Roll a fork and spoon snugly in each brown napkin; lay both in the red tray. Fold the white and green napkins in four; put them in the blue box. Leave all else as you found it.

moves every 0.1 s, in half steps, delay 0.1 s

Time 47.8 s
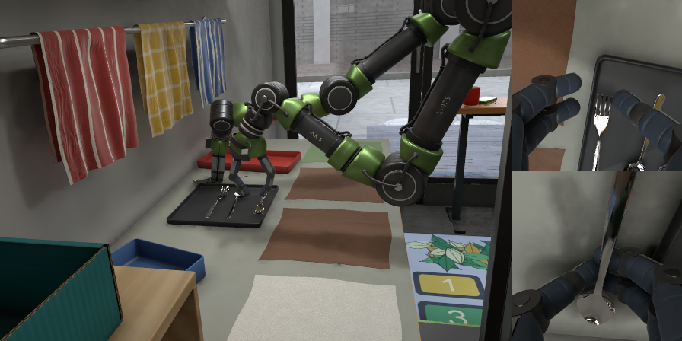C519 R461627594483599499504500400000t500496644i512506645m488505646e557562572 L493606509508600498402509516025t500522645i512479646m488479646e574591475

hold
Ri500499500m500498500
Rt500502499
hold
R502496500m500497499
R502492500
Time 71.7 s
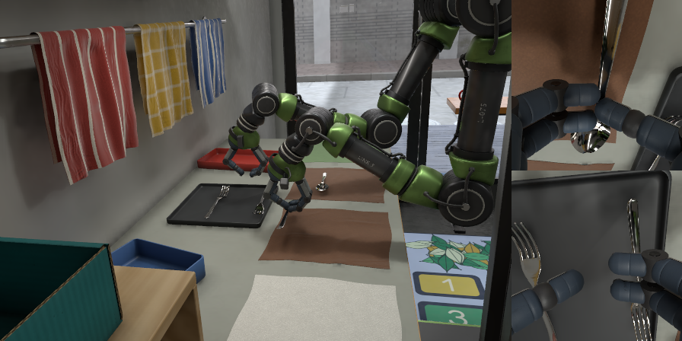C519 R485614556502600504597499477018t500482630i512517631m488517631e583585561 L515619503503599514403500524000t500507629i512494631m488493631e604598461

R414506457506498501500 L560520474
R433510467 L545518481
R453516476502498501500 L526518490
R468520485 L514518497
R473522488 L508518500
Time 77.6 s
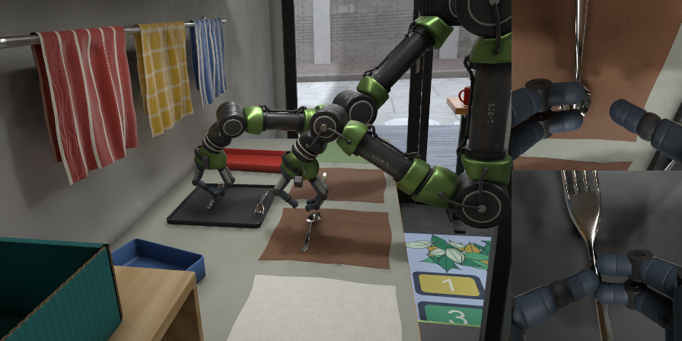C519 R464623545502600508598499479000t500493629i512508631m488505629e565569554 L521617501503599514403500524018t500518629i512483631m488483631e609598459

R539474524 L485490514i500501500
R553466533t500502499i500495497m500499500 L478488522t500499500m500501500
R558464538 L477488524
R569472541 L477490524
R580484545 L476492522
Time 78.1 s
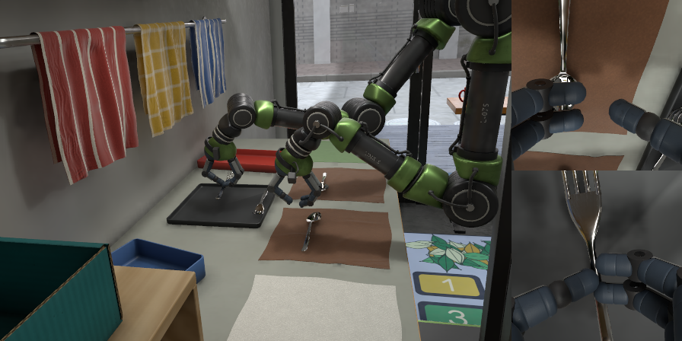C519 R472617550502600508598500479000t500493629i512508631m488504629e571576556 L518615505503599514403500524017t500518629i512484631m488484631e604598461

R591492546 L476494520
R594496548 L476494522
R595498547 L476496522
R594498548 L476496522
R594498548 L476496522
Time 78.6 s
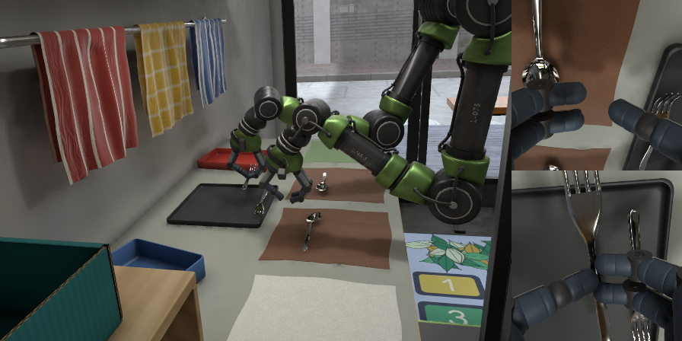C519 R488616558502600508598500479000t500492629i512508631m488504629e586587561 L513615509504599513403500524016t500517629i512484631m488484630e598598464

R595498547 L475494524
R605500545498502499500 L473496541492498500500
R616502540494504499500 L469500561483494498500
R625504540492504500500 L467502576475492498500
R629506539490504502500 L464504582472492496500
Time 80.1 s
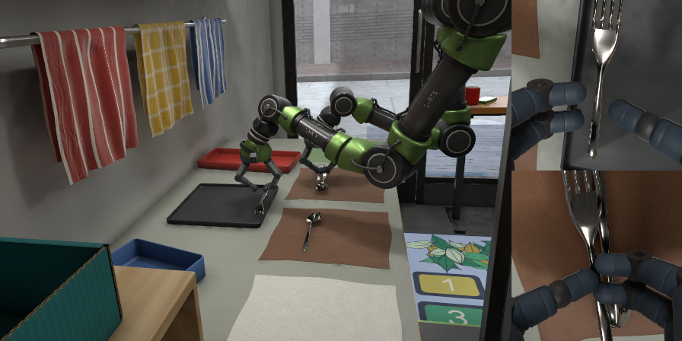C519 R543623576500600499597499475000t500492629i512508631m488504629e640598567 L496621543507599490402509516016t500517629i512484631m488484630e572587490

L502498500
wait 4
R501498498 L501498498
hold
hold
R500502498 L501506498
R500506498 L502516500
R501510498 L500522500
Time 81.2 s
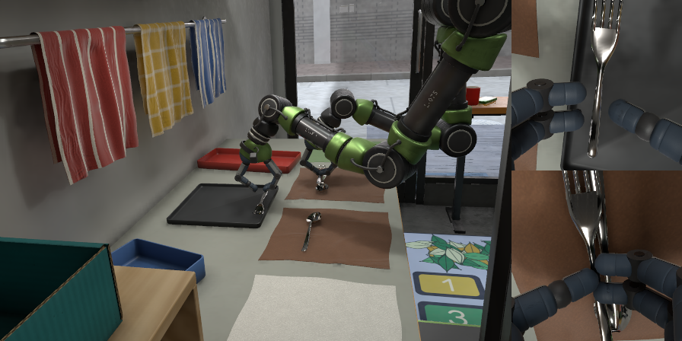C519 R543624576500600499597499475000t500492629i512508631m488504629e641598567 L496621543507599491402508516016t500517629i512484631m488484630e572587490

R501510498t500502500 L500524502
Rt500501500i500499499 L500522500
Rt500499500i500501500m500501500 L502522500
Rt500494500i500507501m500506501 L502520500
R502500500t500489500i500511501m500512501 L502518500
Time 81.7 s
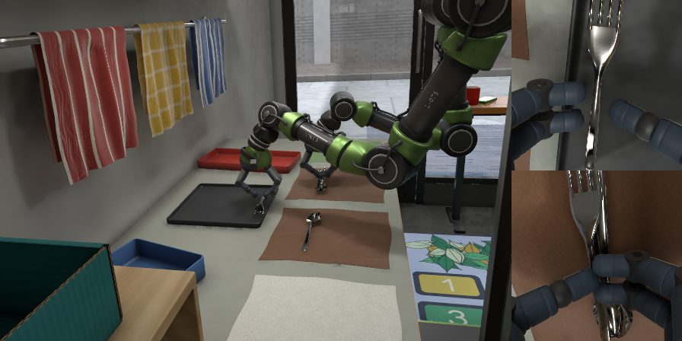C519 R543626576500600499597499475000t500493630i512506630m488504629e642598567 L496626543507599490402509516016t500517629i512484631m488484630e573587489

L502512500
Ri500506500
hold
hold
Rm500501500
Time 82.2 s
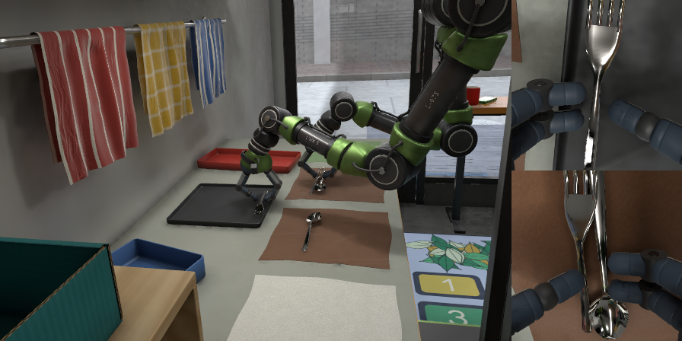C519 R543626576500600499597499475017t500482630i512517631m488516630e642598567 L496629543507599491402509516016t500517629i512484631m488484630e573588489

R501496498 Lt500496500i500505500m500504500
R501486498 Lm500505500
R500472500 Lt500495500i500505499m500505500
R497468507 Lt500495500i500506499m500505500
R493468514 Lt500495500i500505500m500505500
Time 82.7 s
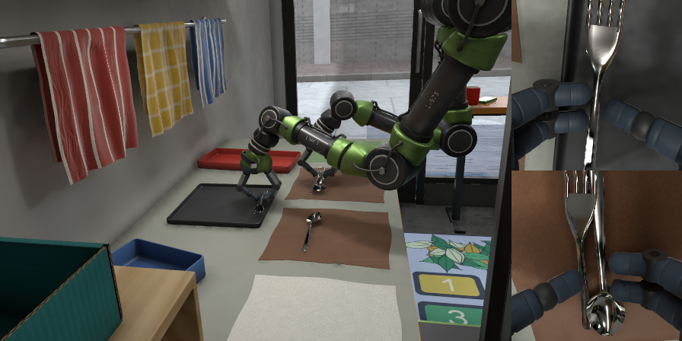C519 R543625576500600499597499475018t500482630i512517631m488517630e641598567 L496629543507599491402509516008t500514629i512488631m488488631e573588489

R490470519 Lt500495500i500505500m500505500
R490472519 Lt500495500i500499500m500505500
R491478514 Lt500501500i500500499m500500499
R494486508 Lt500499499i500501499m500501499
Lt500498498i500503499
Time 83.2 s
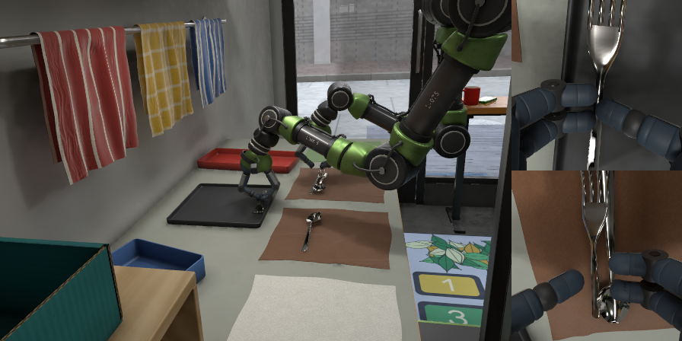C519 R541619580500600499597499475018t500482630i512517631m488517630e636598567 L496628543507599491402508516000t500508630i512492630m488493631e573588489

R500496500 Lt500497498i500504499m500502499
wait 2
Lt500499500i500501500m500501500
Lm500501500
L500494500
L502486500t500499500m500501500
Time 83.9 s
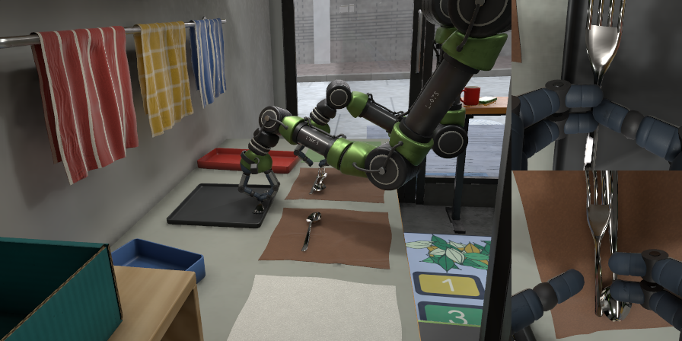C519 R541618580500600499597499475018t500482630i512517631m488517630e635598567 L496629543507599491402509516000t500506628i512495629m488495629e573588489

L502480500i500501500
L501476498m500501500
L501474498t500498500
L501474498t500498499
L502478500i500502499m500502499
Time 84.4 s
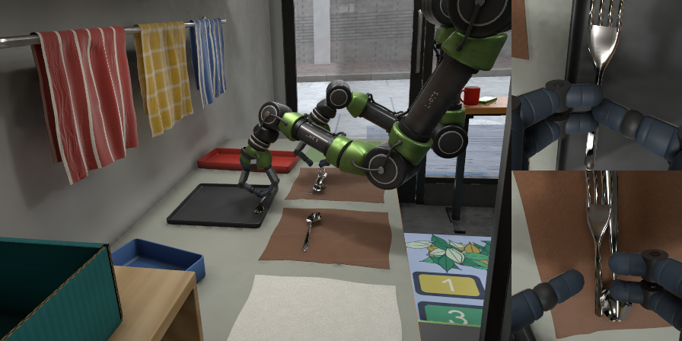C519 R541618580500600499597499475018t500482630i512517631m488517630e635598567 L496625543507599491402508516000t500506628i512496630m488495630e573587489

Lt500499500i500501500m500501500
hold
hold
hold
L500506498499500496500
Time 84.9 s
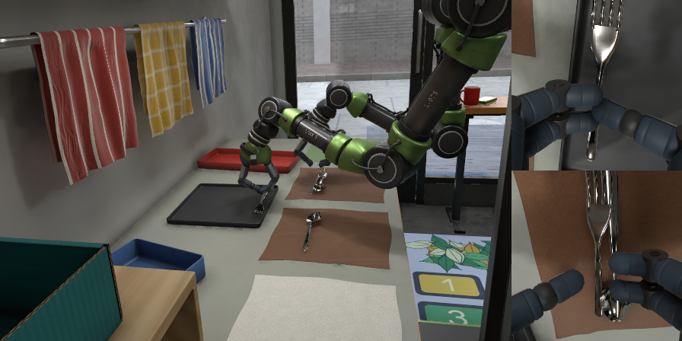C519 R541618580500600499597499475018t500482630i512517631m488517630e635598567 L496623543507599491402509516000t500505629i512495630m488495630e572587490

L500512498498500492500t500502500i500498500m500498500
L500512498t500508500i500492500m500493500
Lt500512500i500489500m500489500
Lt500510501i500490501
hold
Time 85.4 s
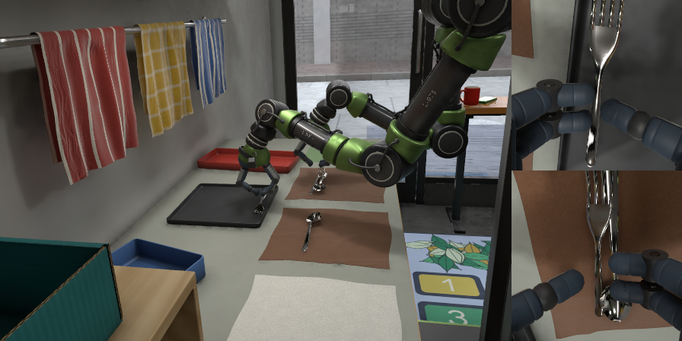C519 R540618580501600499597499475018t500482630i512517631m488517630e635598567 L496624543511599490402512516008t500514629i512488630m488488630e571586490

hold
Lt500501500
L500506500i500499500
L500512500
L500516500
L501518498
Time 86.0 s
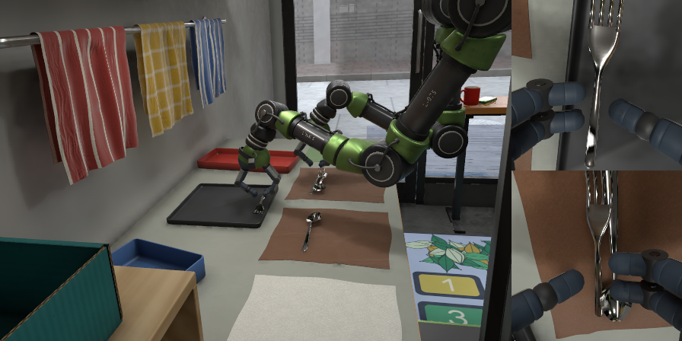C519 R541618580500600499597499475018t500482630i512517631m488517630e635598567 L496625543511599490402512516016t500517630i512484631m488484630e571586490

L501516498
L500512498
L500510500
L500510500
hold
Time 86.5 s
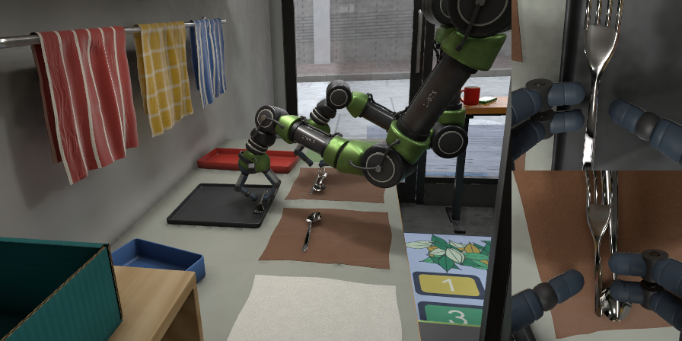C519 R541618580500600499597499475018t500482630i512517631m488517630e635598567 L496629543511599490402512516017t500518629i512483631m488484630e571587490

hold
hold
Lt500496500i500505500m500504501
Lt500495500
Lt500495500i500505500m500504501
Lt500495500i500506500m500505500
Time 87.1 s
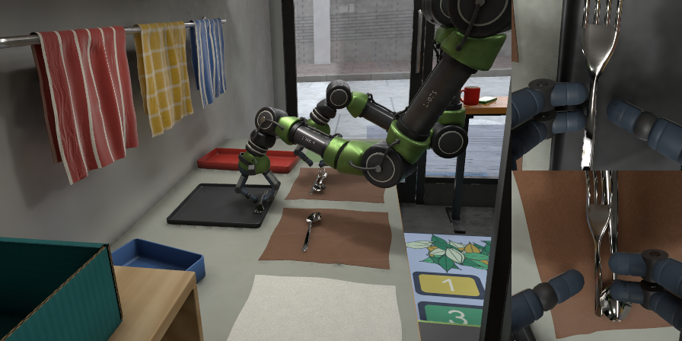C519 R541618580500600499597499475018t500482630i512517631m488517630e635598567 L496630543511599490402512516011t500515630i512486631m488486631e571587490

Lt500495500i500505500m500505500
Lt500495500i500505500m500505500
Lt500499500i500500499m500505500
Lt500499498i500502498m500501498
Lt500497497i500503497m500502497
Li500503499
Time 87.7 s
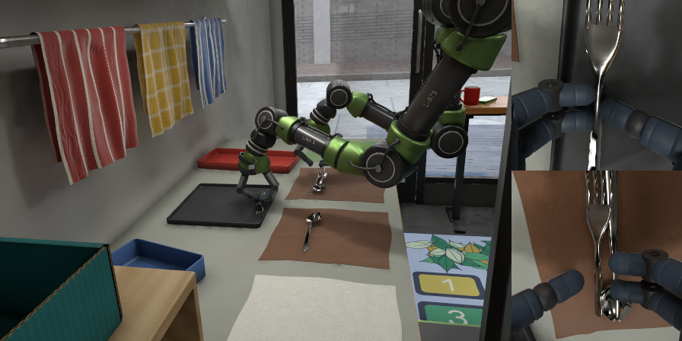C519 R541618580500600499597499475018t500482630i512517631m488517630e635598567 L496629543511599490402512516001t500510629i512491630m488491630e571587490

Lm500502499
hold
Lt500498500
Li500503499
L500502498t500499500m500502499
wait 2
L501494498
L501486498
L500480498
L500474500t500498499
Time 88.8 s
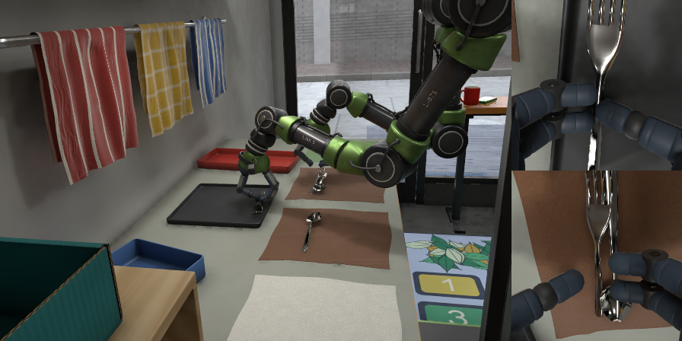C519 R541618580501600499597499475018t500482630i512517631m488517630e635598567 L496629543510599490402512516000t500508628i512492630m488492630e571587490

L502474500
L502474500
Lm500502499
hold
hold
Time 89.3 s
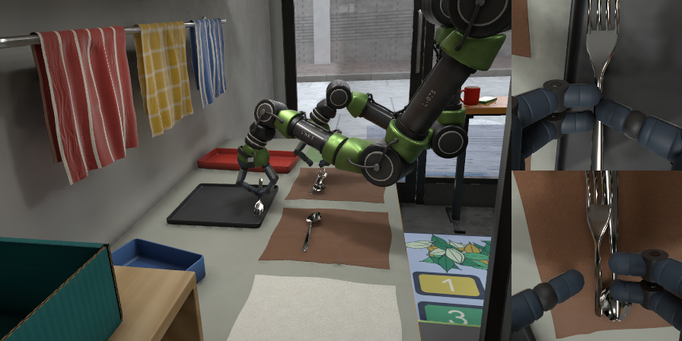C519 R541618580500600499597499475018t500482630i512517631m488517630e635598567 L496624543510599490402512516000t500508628i512494629m488492630e571586491

hold
L503490497494500501500
L505484497488500503500
L505480497484500504500
L507480494482500504500
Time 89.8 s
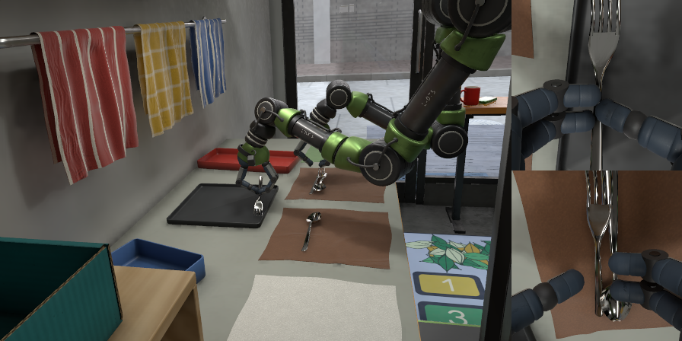C519 R541618580501600499597499475018t500482630i512517631m488517630e635598567 L496623543510599487402512515000t500508628i512494629m488492630e570586491

L512480489484504504500
L516478480486508503500t500499500i500501500
L519478477486510501500
L519478475488510501500
L514484482492508500500t500499500m500502500
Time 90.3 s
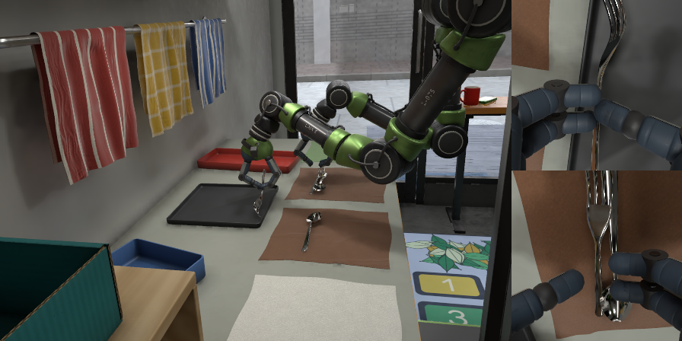C519 R541618580501600499597499475018t500482630i512517631m488517630e635598567 L498619540507597476402511517000t500507628i512495629m488493630e572586493

hold
hold
Lt500498499i500501500m500502499
hold
hold
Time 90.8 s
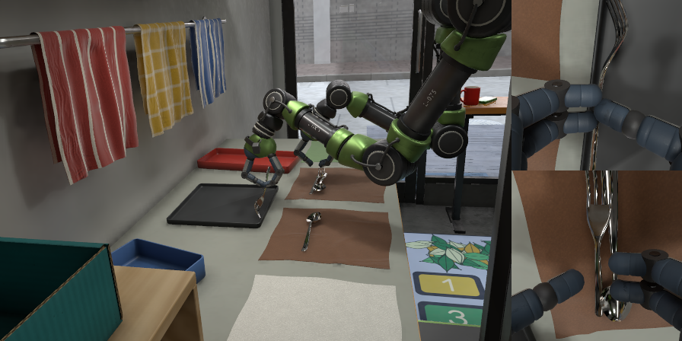C519 R541618580501600499597499475018t500482630i512517631m488517630e635598567 L499617538506596472403512520000t500507628i512495630m488494630e573586492

L493508504502500501500
L485516508507502504500
L478522509510502506500
L476524512512502505500m500502499
L474524512512502505500
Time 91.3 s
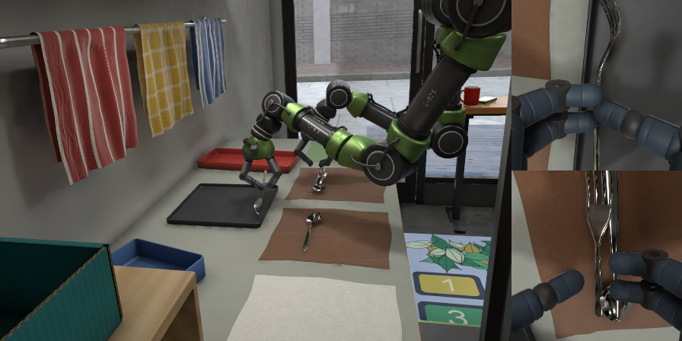C519 R541618580500600499597499475018t500482630i512517631m488517630e635598567 L497619539504597475403510521000t500506628i512495630m488494630e572586492

L476524512514502505500
L482522510514502505500i500501500
L489520507514502505500t500498500
L493518506512500505500
L495518505512500505500
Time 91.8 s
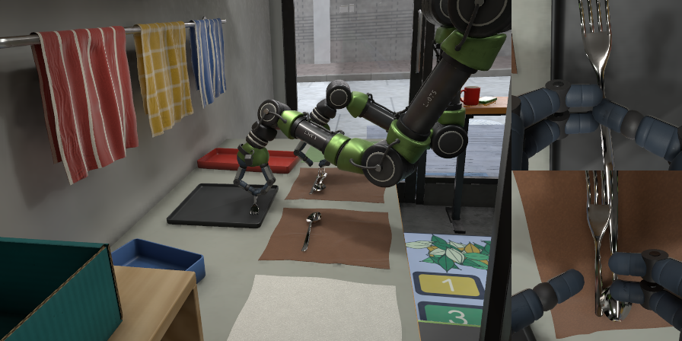C519 R541618580500600499597499475018t500482630i512517631m488517630e635598567 L492624542501599483403505523000t500506628i512495630m488495629e572587490

L495518505511500504500t500498499i500502499m500502500
L497516505511502504500
L497512505t500502500i500498500m500498500
Lt500508501i500492501m500492501
L500500500t500512501i500488501m500488501
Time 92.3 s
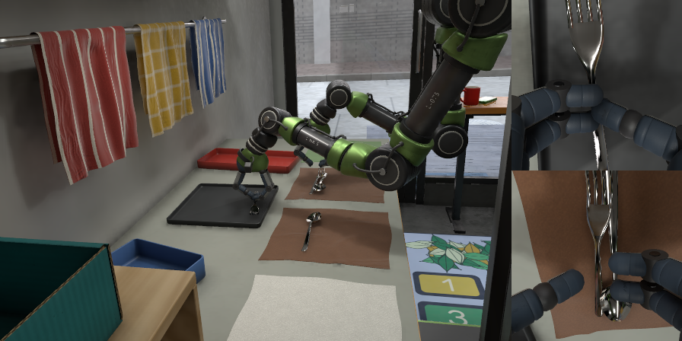C519 R541618580500600499597499475018t500482630i512517631m488517630e635598567 L491628543498600491403500524000t500505628i512496630m488495630e573588488

Lt500511501
Li500493500
Lm500497500
hold
hold
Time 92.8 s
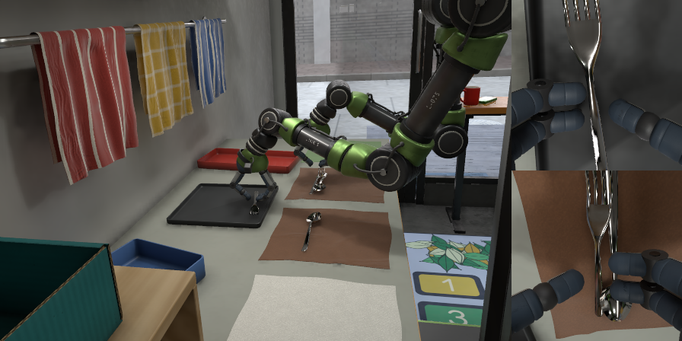C519 R541618580500600499597499475018t500482630i512517631m488517630e635598567 L491628544498600491403500524017t500518630i512483631m488484631e574588488

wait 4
L501490498
L501480498
L502474500
L502472500
L502480500
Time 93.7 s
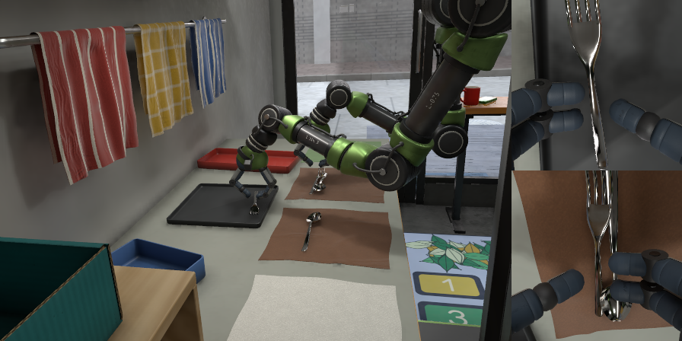C519 R541618580500600499597499475018t500482630i512517631m488517630e635598567 L491625543498600491403500524018t500518630i512483631m488483631e573588488

L502488500
hold
hold
hold
L503502493503490503500
L503508487503480505500
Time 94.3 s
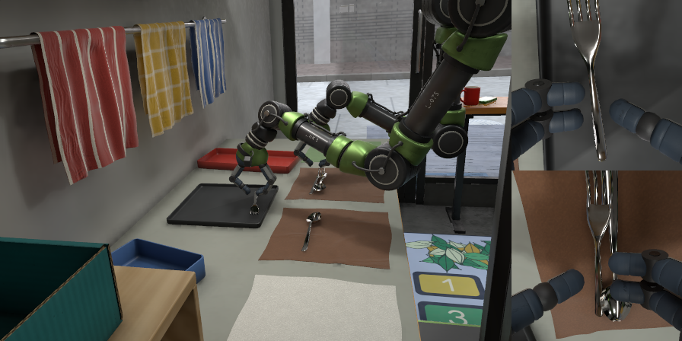C519 R541618580500600499597499475018t500482630i512517631m488517630e635598567 L491623544498600491403500524018t500518630i512483631m488483631e573588489

L502512483504472507500
L502512483504472507500
L504514489503478505500
L503518493
L503522497
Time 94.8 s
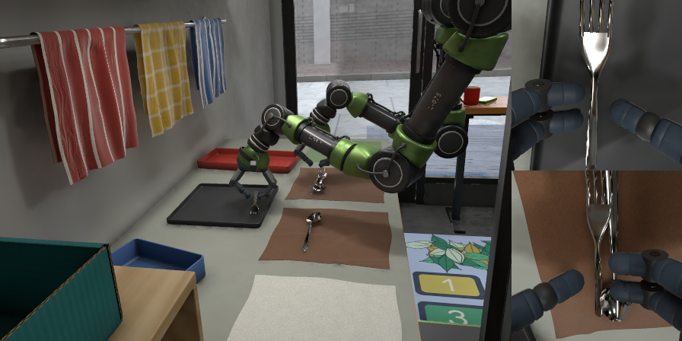C519 R541618580500600499597499475018t500482630i512517631m488517630e635598567 L491626541495600493400496508018t500518630i512483631m488483631e575589487

L501522498
hold
L502508500
hold
hold
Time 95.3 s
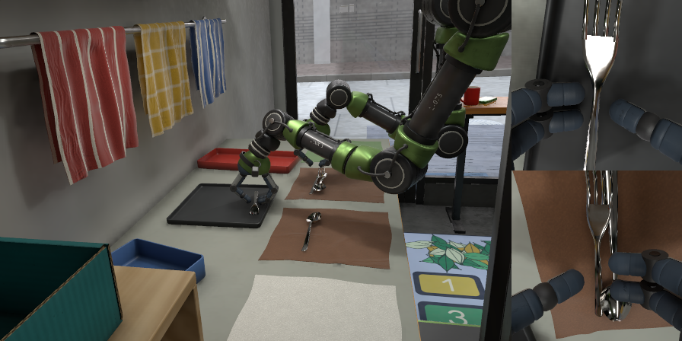C519 R541618580500600499597499475018t500482630i512517631m488517630e635598567 L491629541495600494400495506018t500518630i512483630m488483631e576589487

hold
Lt500495500i500504501m500505500
hold
Lt500495500m500505500
Lt500495500i500505500m500505500
R502498500 Lt500495500i500505500m500505500
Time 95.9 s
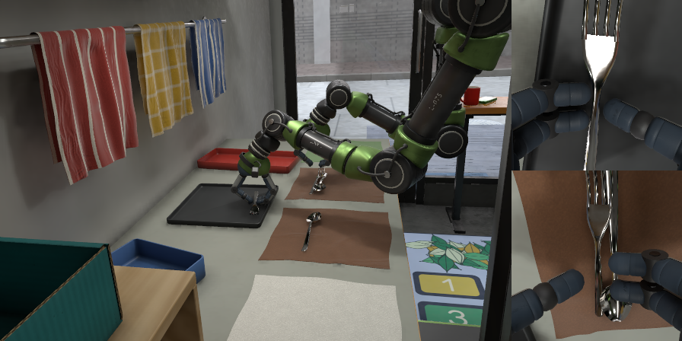C519 R541618580501600499597499475018t500482630i512517631m488517630e635598567 L491630541495600493400496506009t500514630i512487631m488487631e575589487

Lt500495500i500505500m500505500
Lt500500499i500502500m500501500
Lt500498498i500501499m500502498
Lt500496497i500502498m500503497
hold
Lm500503499
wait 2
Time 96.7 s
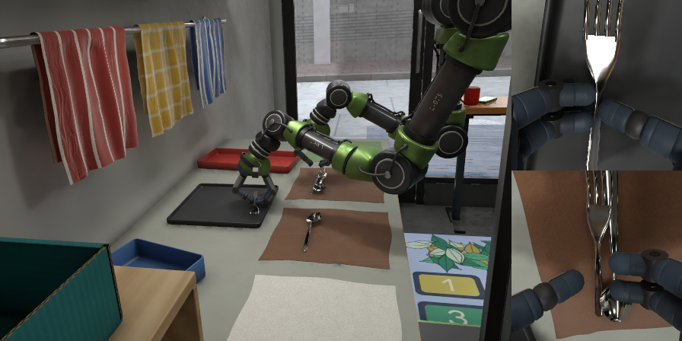C519 R541618580500600499597499475018t500482630i512517631m488517630e635598567 L491630541495600494400495506002t500510629i512491630m488491630e576589487

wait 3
L501492498
L501486498
L501480498
L501478498i500502499
L501478498
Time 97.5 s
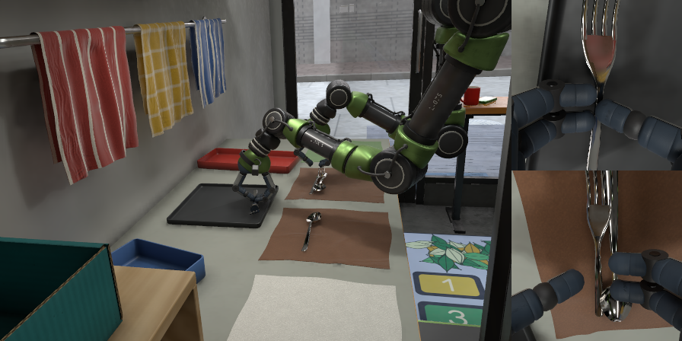C519 R541618580501600499597499475018t500482630i512517631m488517630e635598567 L491628541495600494400495506000t500508628i512491630m488492630e576589487

L501476498t500498499
L501476498
L502478500
L504484499
hold
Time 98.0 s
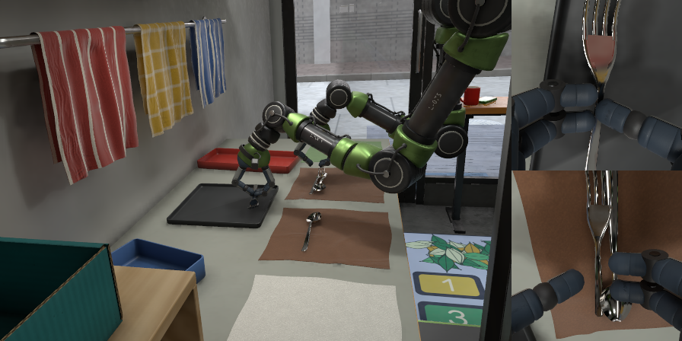C519 R541618580500600499597499475018t500482630i512517631m488517630e635598567 L492623541495600494400495506000t500508628i512492630m488492630e575589487

L501496498
hold
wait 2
L518486473
L535476447
L548478425500504500500
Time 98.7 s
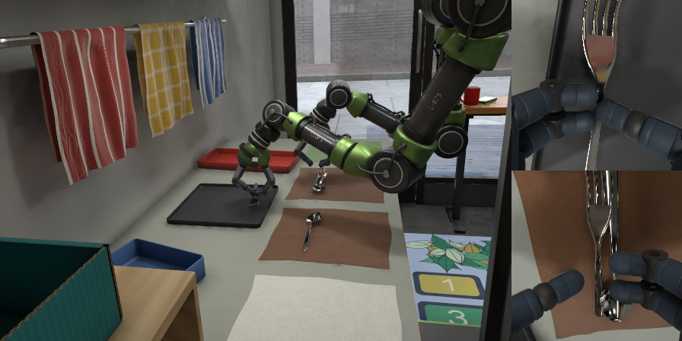C519 R541618580501600499597499475018t500482630i512517631m488517630e635598567 L492622540495600494400495506000t500508628i512492630m488492630e575589487

L553486420500508500500
L555496419500512500500
L555500421498512500500
L553502422498512500500
L553502422498512500500
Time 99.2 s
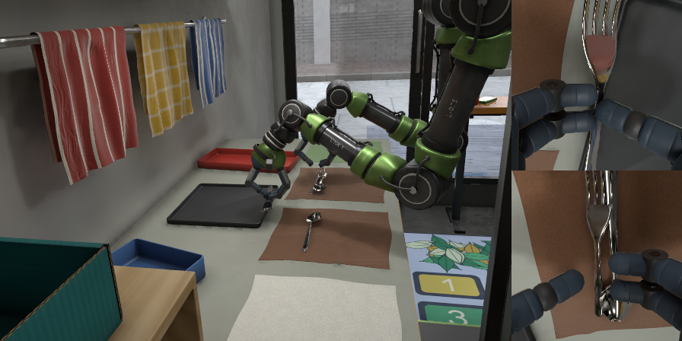C519 R541618580500600499597499475018t500482630i512517631m488517630e635598567 L502620524494600494401495512000t500508628i512492630m488492630e587595475

L553504422500512500500
L553504422500512500500
L554502424500512500500
L554504424500512498500
L551516428
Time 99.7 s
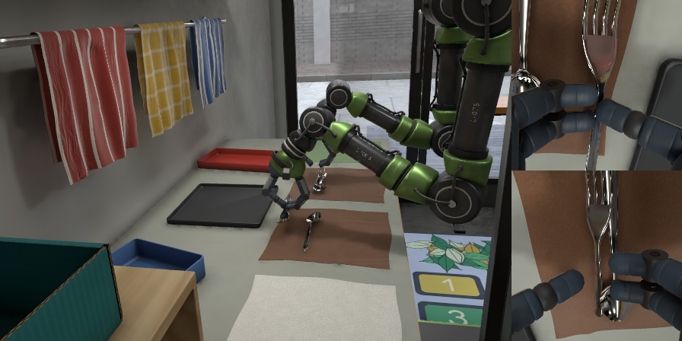C519 R541618580500600499597499475018t500482630i512517631m488517630e635598567 L512621509493600495402494519000t500508628i512492630m488492630e601598463

L544528436
L531530458
L519524477
L508518492
L503514497
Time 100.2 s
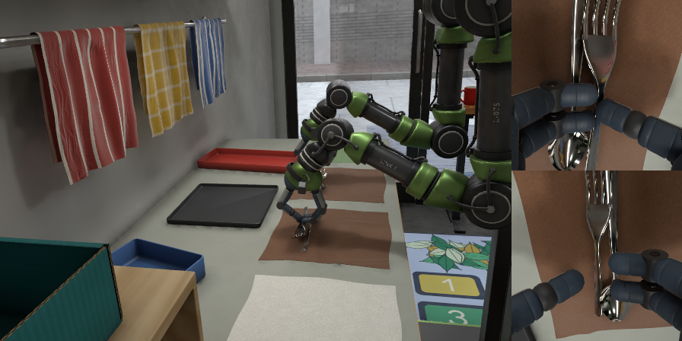C519 R541618580500600499597499475018t500482630i512517631m488517630e635598567 L521625496494600495403495524000t500508628i512492630m488492630e613598456

L502514500
L502512500i500501500
L502508500t500499500m500501500
L502504500t500501500i500499500m500499500
Lt500502500i500498500m500497501
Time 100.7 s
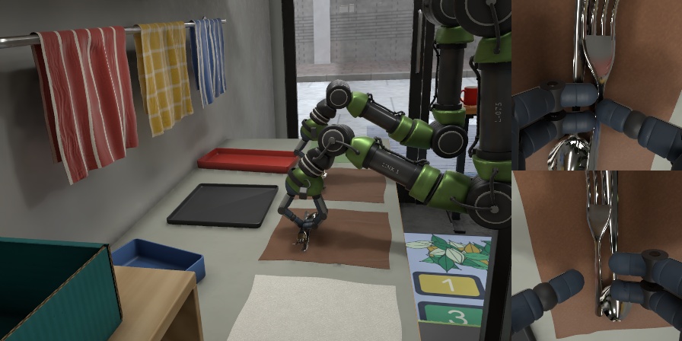C519 R541618580500600499597499475018t500482630i512517631m488517630e635598567 L521628496494600495403495524000t500508628i512492630m488493630e614598455

Lt500504500i500496500m500495501
Lt500505500i500495500m500494501
Lt500507500i500494500m500490501
Lt500506501i500495500m500490502
Lm500490502
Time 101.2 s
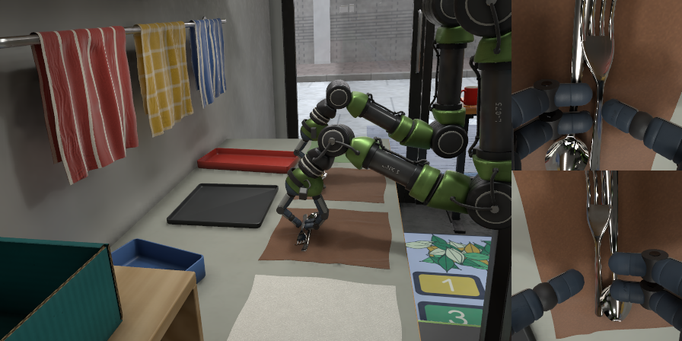C519 R541618580501600499597499475018t500482630i512517631m488517630e635598567 L521628496494600495403495524008t500513628i512487630m488489629e614598455

Lm500492503
Lm500493503
hold
Lm500496503
hold
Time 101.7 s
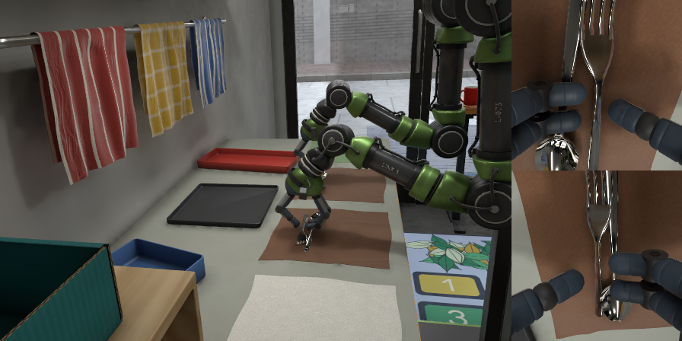C519 R541618580500600499597499475018t500482630i512517631m488517630e635598567 L521628496494600495403495524017t500517629i512484630m488481629e614598456

L502500500m500498503
L502488500m500498503
L500474502m500499503
L500460510
L499448521m500503499
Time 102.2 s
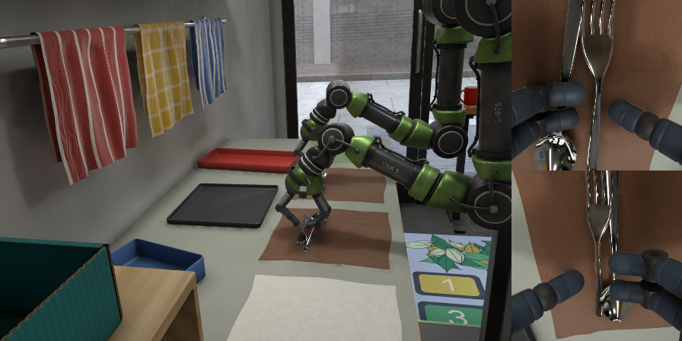C519 R541618580501600499597499475018t500482630i512517631m488517630e635598567 L521627496494600495403495524018t500517629i512484630m488480632e614598456

L499442529m500504498
L497444531
L499458523
hold
hold
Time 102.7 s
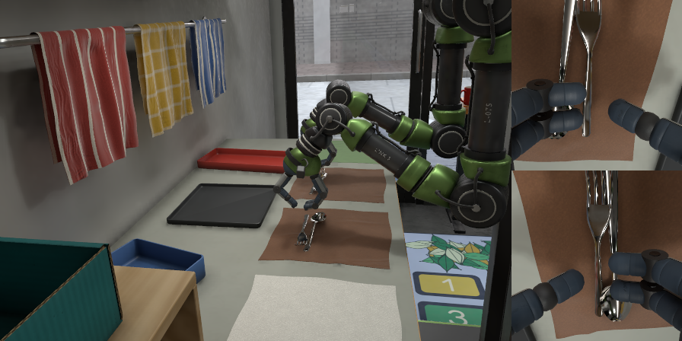C519 R541618580501600499597499475018t500482630i512517631m488517630e635598567 L520616501493600494403495524016t500517629i512484630m488483631e608598459

L502498500
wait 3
Li500499501
Lt500507507i500493507m500494506
Lt500525516i500476516m500476515
Lt500545517i500455517m500456517
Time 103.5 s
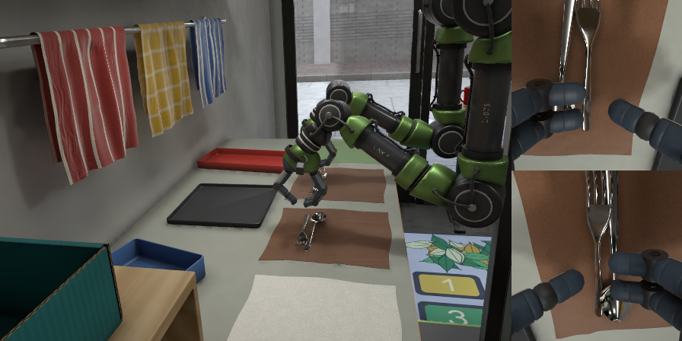C519 R541618580501600499597499475018t500482630i512517631m488517630e635598567 L520615502494600495403495524018t500518630i512483632m488483632e607598459

Lt500547510i500450509m500450509
hold
Li500481498m500481498
Lt500509499
Lt500505499
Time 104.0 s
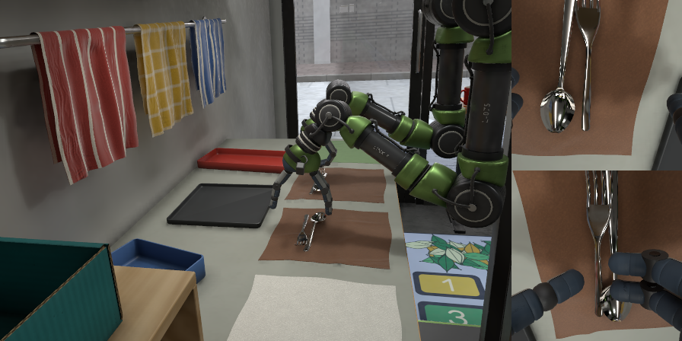C519 R541618580501600499597499475018t500482630i512517631m488517630e635598567 L520615502494600495403495524121t500569647i512430647m488430647e607598459

hold
Rt500493507i500506506m500507507
Rt500475516i500524515m500524516
Rt500455517i500544517m500544517
Rt500454510i500550510m500550510
